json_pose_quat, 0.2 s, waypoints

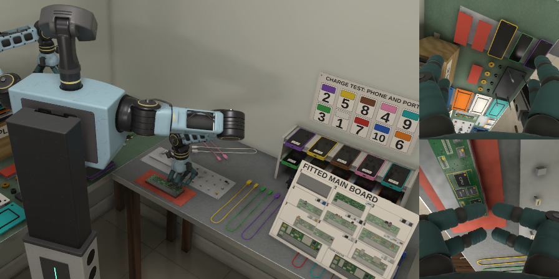R 316 -293 878, -6 -10 -99, 86 -51 0, 6, tips 19 -11 108, 19 11 109, -19 11 109, -19 -11 109. L 418 319 1177, 0 0 -100, 0 -100 0, 112, tips 19 66 131, 19 -66 131, -19 -66 131, -19 66 131. Base. Camera -1015 -670 1982, 83 18 -53, 25 -96 7
{"right": {"position": [0.316, -0.293, 0.878], "rotation": [0.030, 0.867, 0.494, -0.054], "gripper": 0.006, "thumb": [0.019, -0.011, 0.108], "index": [0.019, 0.011, 0.109], "middle": [-0.019, 0.011, 0.109], "ring": [-0.019, -0.011, 0.109]}, "left": {"position": [0.418, 0.319, 1.177], "rotation": [0.000, 1.000, 0.000, -0.001], "gripper": 0.112, "thumb": [0.019, 0.066, 0.131], "index": [0.019, -0.066, 0.131], "middle": [-0.019, -0.066, 0.131], "ring": [-0.019, 0.066, 0.131]}, "base": [0.000, 0.000, 0.000]}

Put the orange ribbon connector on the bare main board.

{"right": {"position": [0.341, -0.298, 0.881], "rotation": [0.033, 0.911, 0.404, -0.073], "gripper": 0.005}}
